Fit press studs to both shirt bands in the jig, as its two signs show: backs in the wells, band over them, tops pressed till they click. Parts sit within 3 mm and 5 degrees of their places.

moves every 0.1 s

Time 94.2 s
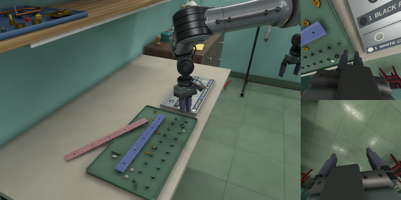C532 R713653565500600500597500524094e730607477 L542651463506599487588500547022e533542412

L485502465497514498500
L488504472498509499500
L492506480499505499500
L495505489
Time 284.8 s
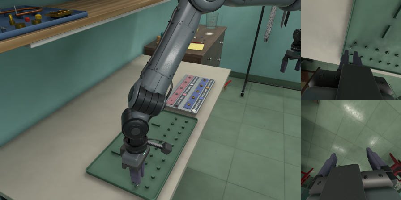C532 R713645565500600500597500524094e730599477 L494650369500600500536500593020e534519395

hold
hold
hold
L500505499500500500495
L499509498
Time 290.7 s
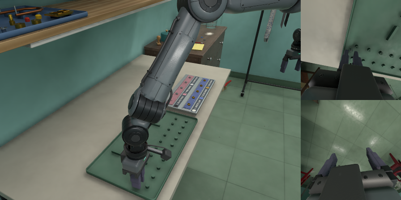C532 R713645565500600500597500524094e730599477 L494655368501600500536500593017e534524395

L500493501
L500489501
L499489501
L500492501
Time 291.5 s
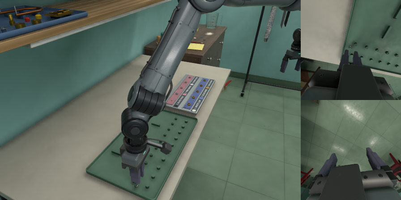C532 R713645565500600500597500524094e730599477 L494649369501600500536500593017e534519395

hold
L500500500500500500505
hold
hold
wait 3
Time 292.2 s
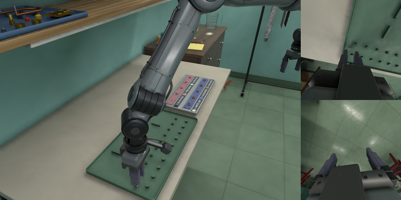C532 R713645565500600500597500524094e730599477 L494649369501600500536500593022e534519395

L500505499500500500495
L500509498
L501511499
L500510499
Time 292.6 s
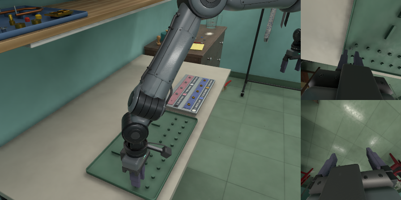C532 R713645565500600500597500524094e730599477 L494653368501600500536500593017e534522395

L499507500
L500504500
L500502500
L500501500
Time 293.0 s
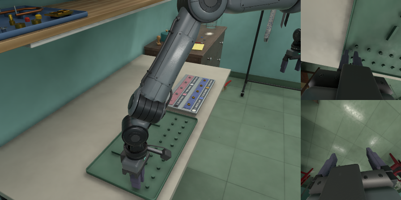C532 R713645565500600500597500524094e730599477 L494655368501600500536500593017e534524395

hold
L500500500500500500491
hold
hold
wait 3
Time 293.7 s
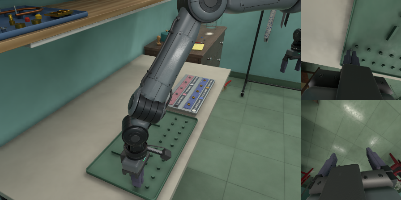C532 R713645565500600500597500524094e730599477 L494655368501600500536500593006e534524395

hold
hold
L500500500500500500511
hold
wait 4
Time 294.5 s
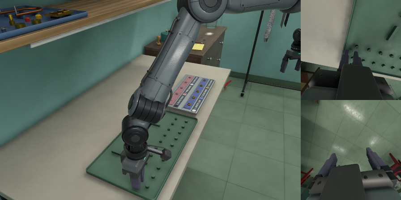C532 R713645565500600500597500524094e730599477 L494655368501600500536500593017e534524395

L500497500
L500492501
L500489501
L500490501
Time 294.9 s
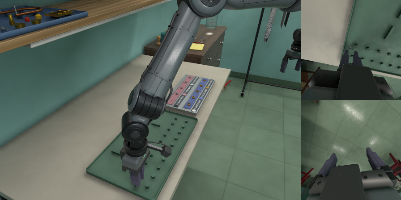C532 R713645565500600500597500524094e730599477 L494651369500600500536500593017e534521395

L500492501
L500494501
hold
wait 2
L500500500500500500505
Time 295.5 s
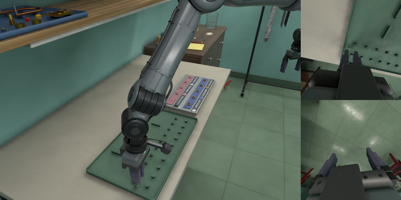C532 R713645565500600500597500524094e730599477 L494649369501600500536500593017e534519395

hold
hold
hold
hold
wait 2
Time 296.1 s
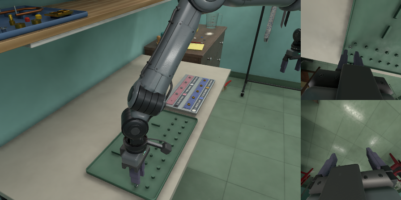C532 R713645565500600500597500524094e730599477 L494649369501600500536500593022e534519395

L501504498500500500497
L502509497
L502511498
L500510499
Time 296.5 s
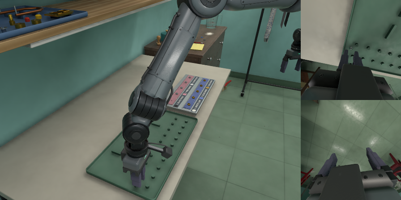C532 R713645565500600500597500524094e730599477 L494653368501600500536500593019e534522395

L499507500
L500504500
L500502500
hold
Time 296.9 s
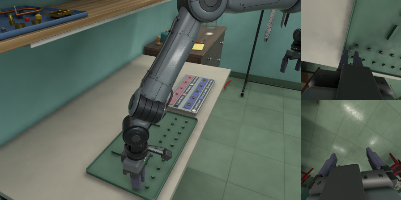C532 R713645565500600500597500524094e730599477 L494655368501600500536500593019e534524395

hold
L500500500500500500489
hold
hold
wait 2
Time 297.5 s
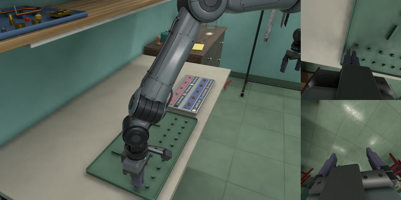C532 R713645565500600500597500524094e730599477 L494655368501600500536500593006e534524395

hold
hold
hold
L500500500500500500513
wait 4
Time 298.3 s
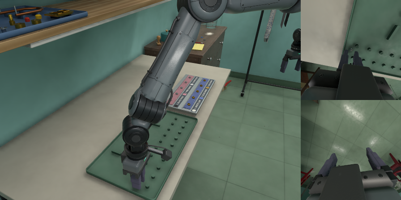C532 R713645565500600500597500524094e730599477 L494655368501600500536500593019e534524395

hold
L500497500
L500492501
L500489501
L500490501
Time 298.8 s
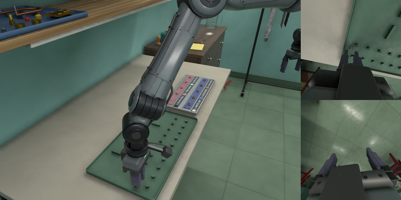C532 R713645565500600500597500524094e730599477 L494652368500600500536500593019e534521395

L501492501
L500494501
L500497500
hold
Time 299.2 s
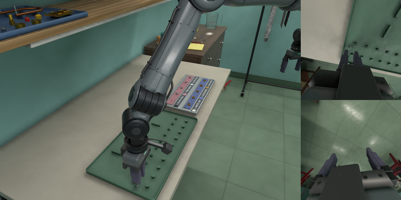C532 R713645565500600500597500524094e730599477 L494649369500600500536500593019e534518395

hold
hold
L500500500500500500503
hold
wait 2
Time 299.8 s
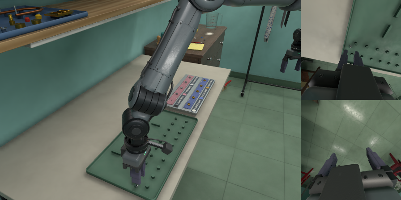C532 R713645565500600500597500524094e730599477 L494649369501600500536500593022e534518395

hold
hold
L500505499500500500497
L500509498
L500511499
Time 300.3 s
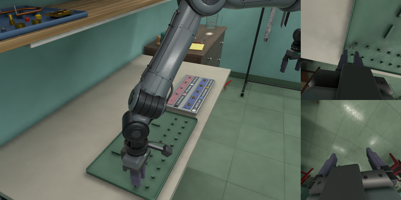C532 R713645565500600500597500524094e730599477 L494652368501600500536500593022e534520395

L500510500
L500507500
L499504500500499501500
L499502500
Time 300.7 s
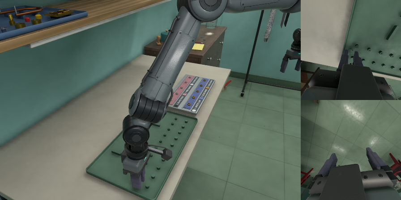C532 R713645565500600500597500524094e730599477 L494655368500600500535500594019e534524395

L500501500500500500500
hold
L500500500500500500489
hold
hold
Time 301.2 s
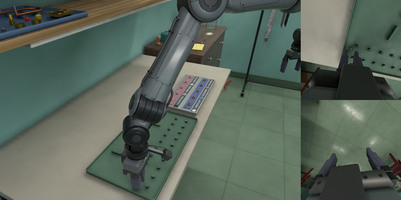C532 R713645565500600500597500524094e730599477 L494655368500600500535500594014e534524395

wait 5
L500500500500500500513
hold
hold
hold
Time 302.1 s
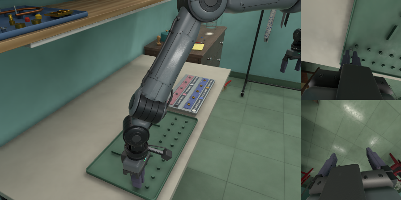C532 R713645565500600500597500524094e730599477 L494655368500600500535500594019e534524395

hold
hold
L500497500
L500492500
L500489501
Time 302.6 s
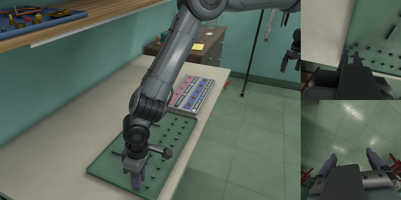C532 R713645565500600500597500524094e730599477 L494653368500600500535500594019e534522395

L500490501
L501492501
L500494501
L500497500
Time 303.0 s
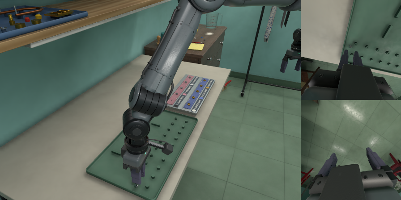C532 R713645565500600500597500524094e730599477 L494650369500600500535500594019e534518395

hold
hold
L500500500
hold
L500500500500500500503
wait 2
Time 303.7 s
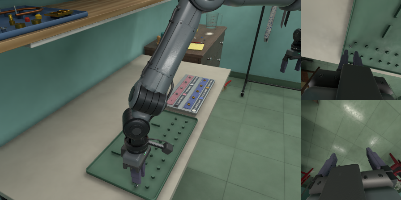C532 R713645565500600500597500524094e730599477 L494649369500600500535500594019e534518396

hold
hold
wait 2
L500505499500501500497
L500509498
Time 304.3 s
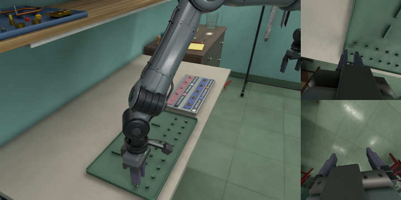C532 R713645565500600500597500524094e730599477 L494650369500600500536500593022e534519395

L500511499
L500510500
L500507500
L500505500
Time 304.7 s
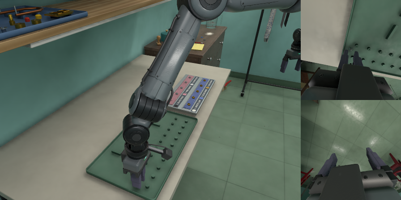C532 R713645565500600500597500524094e730599477 L494654368500600500536500593019e534523395

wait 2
L500500500500500500489
hold
L500500500
hold
